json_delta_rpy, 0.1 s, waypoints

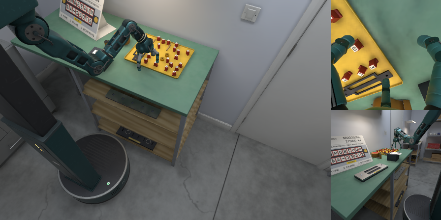R 506 -211 976, 0 0 -100, -50 87 0, 125, tips 0 -71 152, 61 35 153, -61 35 153. Base. Camera -308 -682 1836, 53 20 -82, 43 -90 5

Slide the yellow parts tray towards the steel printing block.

{"arm": {"position": {"x": 3.3, "y": -1.0, "z": -27.6}, "rotation": {"roll": 0.1, "pitch": -0.1, "yaw": 0.5}, "thumb": {"thumb_x": 0.0, "thumb_y": 0.1, "thumb_z": -0.3}, "index": {"index_x": -0.5, "index_y": 0.1, "index_z": 0.1}, "middle": {"middle_x": 0.5, "middle_y": 0.1, "middle_z": 0.1}}}
